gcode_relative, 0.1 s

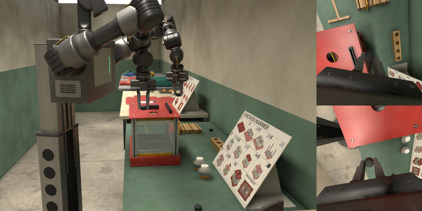R 339 -54 304, 0 0 -100, 95 30 0, 24. L 451 285 316, 3 17 -98, 99 -16 0, 25. Base. Camera 657 -1300 566, -19 96 -20, 98 20 0

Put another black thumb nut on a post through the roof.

T1 G91 G1 X-12.6 Y10.2 Z1.7 A0.1 B-0.4 C2.9 S1.5
T2 G91 G1 X-13.2 Y12.3 Z3.0 A0.2 B-0.3 C4.0 S0.7
